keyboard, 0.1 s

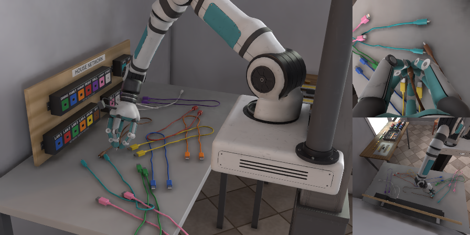R -182 661 1215, -18 84 -51, 28 54 79, 6, tips 0 -16 144, 11 -3 146, 6 7 143, -5 7 143, -12 -2 145. Base. Camera 707, 1 41 91, 100 -3 0

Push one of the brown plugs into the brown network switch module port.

> r1 x2
